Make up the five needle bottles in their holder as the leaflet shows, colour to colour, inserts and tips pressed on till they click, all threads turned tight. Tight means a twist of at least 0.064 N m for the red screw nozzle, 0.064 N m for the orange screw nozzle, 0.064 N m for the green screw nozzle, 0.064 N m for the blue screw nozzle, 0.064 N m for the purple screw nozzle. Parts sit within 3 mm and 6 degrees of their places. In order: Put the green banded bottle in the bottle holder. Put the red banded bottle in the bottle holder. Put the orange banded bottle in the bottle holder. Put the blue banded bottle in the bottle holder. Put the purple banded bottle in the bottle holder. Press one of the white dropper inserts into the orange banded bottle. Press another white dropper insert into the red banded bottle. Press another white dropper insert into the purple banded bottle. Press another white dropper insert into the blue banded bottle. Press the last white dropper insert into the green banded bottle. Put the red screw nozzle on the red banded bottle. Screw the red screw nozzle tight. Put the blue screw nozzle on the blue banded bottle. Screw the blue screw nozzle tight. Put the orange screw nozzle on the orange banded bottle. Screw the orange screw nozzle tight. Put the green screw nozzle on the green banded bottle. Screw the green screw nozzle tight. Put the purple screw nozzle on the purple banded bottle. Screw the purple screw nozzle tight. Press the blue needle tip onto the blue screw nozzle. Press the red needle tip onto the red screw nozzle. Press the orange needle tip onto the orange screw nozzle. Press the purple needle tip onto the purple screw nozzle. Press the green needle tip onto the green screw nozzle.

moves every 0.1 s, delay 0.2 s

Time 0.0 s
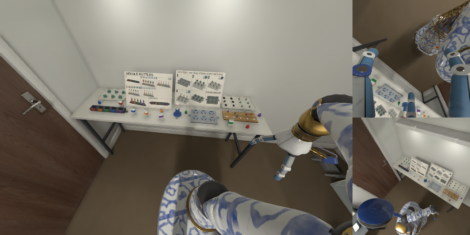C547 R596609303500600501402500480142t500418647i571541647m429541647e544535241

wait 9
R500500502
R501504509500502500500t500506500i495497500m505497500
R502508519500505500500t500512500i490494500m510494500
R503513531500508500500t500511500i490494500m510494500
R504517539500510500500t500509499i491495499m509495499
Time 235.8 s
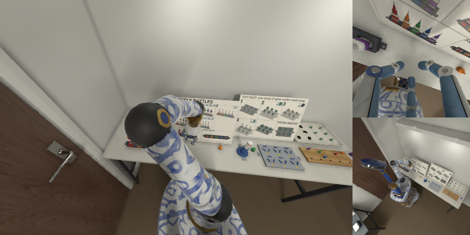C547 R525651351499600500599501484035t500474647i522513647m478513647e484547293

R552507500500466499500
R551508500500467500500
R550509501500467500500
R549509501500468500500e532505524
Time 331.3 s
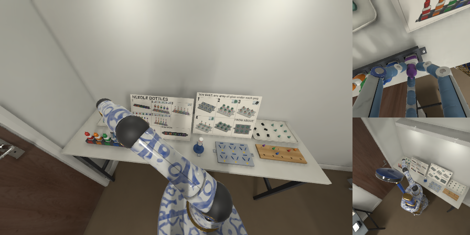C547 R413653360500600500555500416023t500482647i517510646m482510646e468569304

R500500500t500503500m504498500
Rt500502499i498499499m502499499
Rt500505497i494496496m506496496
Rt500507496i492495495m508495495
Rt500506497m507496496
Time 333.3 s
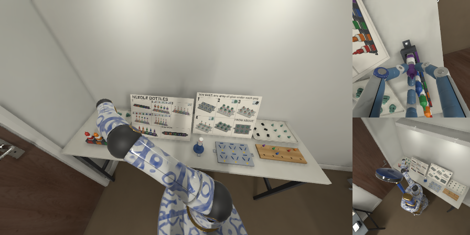C547 R413653360500600500414500450017t500485646i515508646m485509645e462573298

R500501500500554499500i492497496m505495497e493508494
R500501500500554499500
R500501500500555499500
R500501500500555500500e494508494
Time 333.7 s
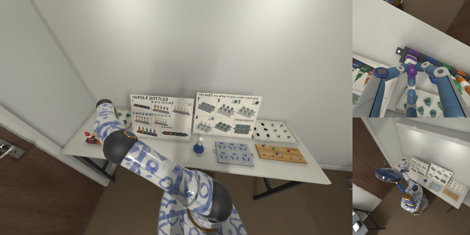C547 R413653360500600500405500531017t500485646i515508646m485509645e459576295

R500501500500555500500
R500501500500554499500
R500501500500554499500e494509496
R500501500500555499500
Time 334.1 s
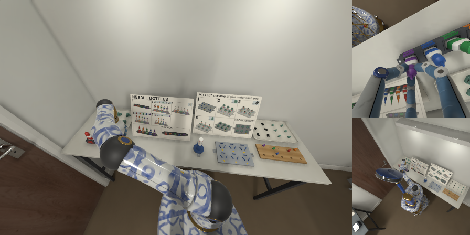C547 R413653360500600500461500592017t500485646i514508646m485508645e457579293

R500501501500555499500
R501501500500554499500e495508496
R501501500500554499500
R500501500500555499500
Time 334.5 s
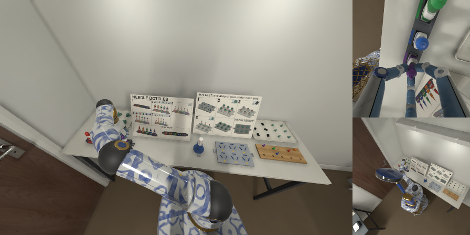C547 R413653359500600500543500590017t500485646i514508645m484508645e455582291

R500501500501555499500e496508495
R500501500501554499500
R500501499500555499500e496509497
R501501500500555499500
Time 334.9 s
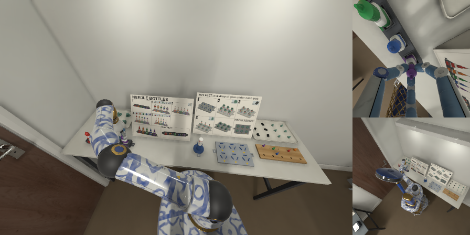C547 R413654359500600500596500528017t500485646i514509645m485508645e453586289

R500501500500554499500
R500501499500554499500t500506497i493496497m507497498e497508498
R500501499500551499500t500505498i495497498m505497498
R500501500500532500500t500502499i498499499m502499499
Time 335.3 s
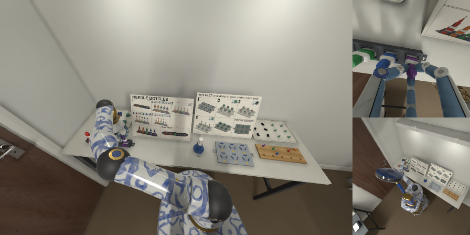C547 R413654359500600500585500447017t500485646i514509645m485509645e452589289

Rt500499500i500501500m499500500
Rt500498500i501501500m498500500
R500501499t500498500i501501500m498500500
Rt500497500i502501500m497501500
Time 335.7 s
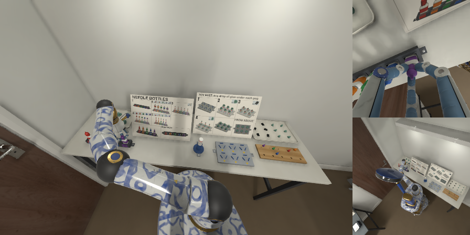C547 R413654359499600500549500413018t500484646i516509646m485509646e451590288

R500500500500500500500i502501500
Rt500497500m499501500
Rt500497500
hold
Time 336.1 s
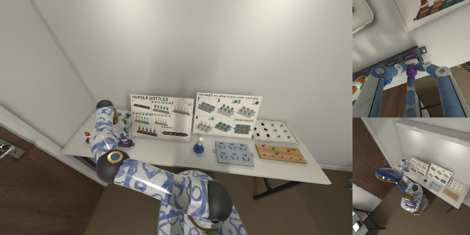C547 R413654359500600500549500413024t500481646i517510646m482510646e451590288

hold
Ri501501501m500500501
hold
R501499500500496500500
R501499500500476500500
R500500500500456501500e501497502
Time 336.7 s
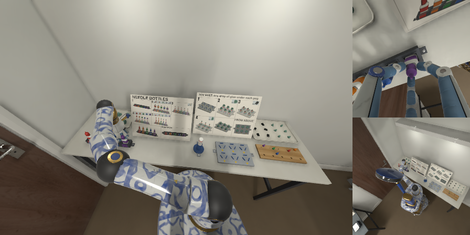C547 R413654359500600500550500413027t500478646i519511647m481511647e451590288

R500500501500447501500
R500500501500445501500
R501499500500445501500e502494502
R501499500500445501500
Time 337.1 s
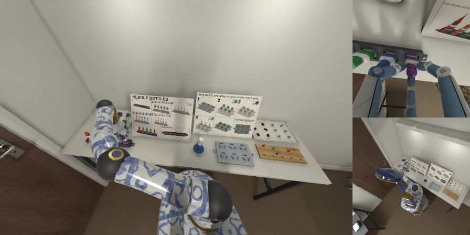C547 R413654359500600500596500473027t500478646i519511647m481511647e452587289

R500500500500446501500
R500499500500446501500e503494502
R500499500500445501500
R500500500500445501500
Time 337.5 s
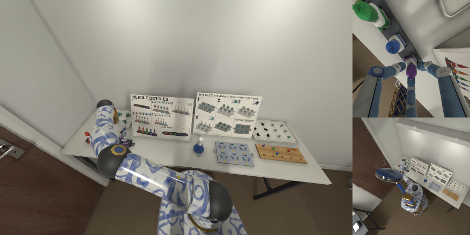C547 R413654359500600500584500554027t500478646i519511647m481511647e453585290

R501499500500445501500
R500499500500445501500e503494503
R500499500500445501500
R501500500500446501500
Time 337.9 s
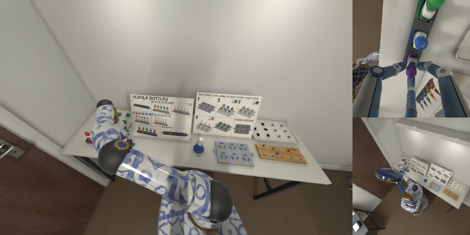C547 R413654359500600500524500597028t500478646i519511647m481511647e455582291

R500499500500445501500
R500499500500445501500e504495505
R500500500500446500500
R500499500500445501500
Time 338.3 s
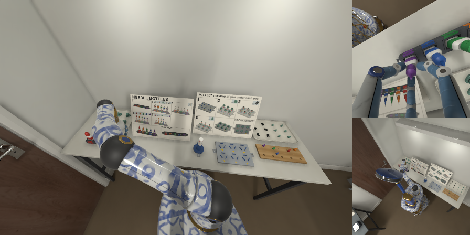C547 R413654360499600500443499582027t500478646i519511647m481511647e457578293

R500499500500445501500
R501499500500446501500e504495505
R500500500500445501500
R500500500500445501500
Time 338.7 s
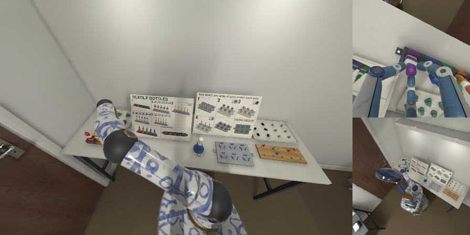C547 R413653360500600500401499512027t500478646i519511647m481511647e460575296

R501499500500445501500
R500499499500446501500e505495506
R500499500500446501500
R500499500500445501500
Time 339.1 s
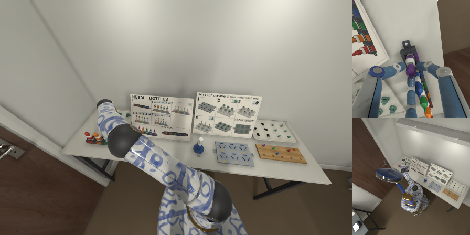C547 R413653360499600500433499426027t500478646i519511647m481511647e463572299

R501499500500445501500
R501499500500445501500e505496506
R500500500500445501500
R500500500500450501500t500502500i497498500m503499500
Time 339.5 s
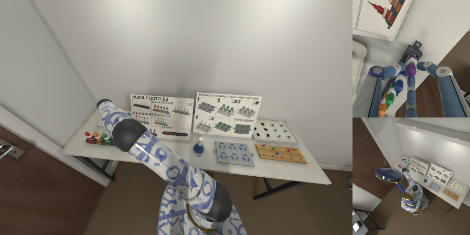C547 R414653360500600500501500400027t500478646i519511647m481511647e466570302

R500499500500469501500t500504500i495497500m505497500e509495509
R500499500500489501500
Rt500504501i495497500m505497500
Rt500504500i495497499m503498499
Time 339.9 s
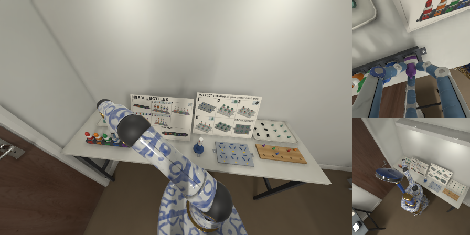C547 R414654360500600500557500418021t500481646i516509647m484509647e468569305

Rt500502499i495497498m504498498
Rt500505497i492495495m509495495
Rt500506497i491495495
Rt500506497
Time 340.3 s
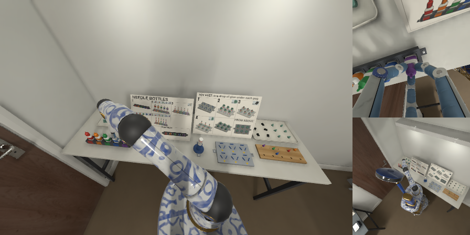C547 R414654360500600500557500418018t500482647i514508647m486508647e469569306

Ri492496496
hold
hold
R500500500500524499500
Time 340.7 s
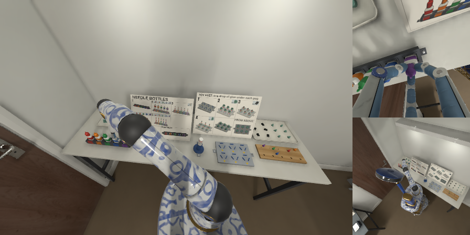C547 R414654360500600500557500418017t500483646i514508647m486508647e469569306

R500500500500547499500
R500501499500554499500
R501501500500555499500e492505490
R500500500500555499500
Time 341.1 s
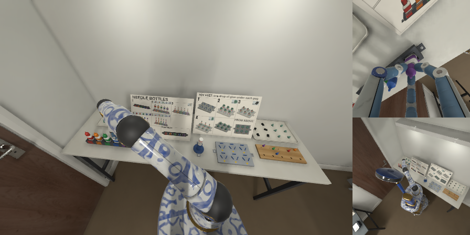C547 R414654360500600500515500401017t500483646i514508647m486508647e468569305

R500500500500555498500
R500501500500555498500
R500501500500555499500e492506491
R500501500500555499500
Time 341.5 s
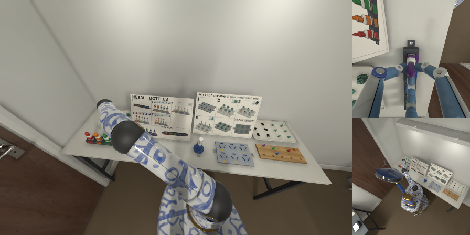C547 R413653360500600500435500424017t500483646i514508647m487508646e465571301

R500501500500554499500
R500501500500554499500
R501501500500555499500m507494496e493507492
R500501500500555499500
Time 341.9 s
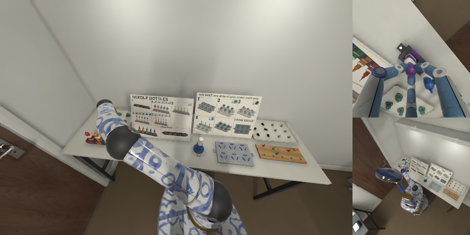C547 R413654360500600500400500498017t500483646i514508647m487508646e462573298

R500501500500555499500
R500501499500554499500e493508493
R500501499500554499500
R500501500500555499500
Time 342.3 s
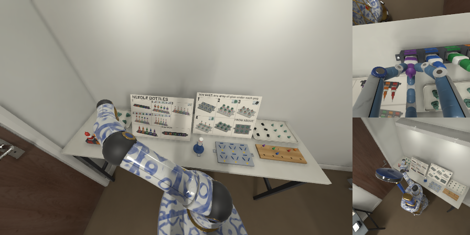C547 R413654360500600500433500574017t500482646i514508647m486507646e459576295

R500501500500555499500e495508495
R500501500500555499500
R500501499500555500500e495508494
R500501500500555500500
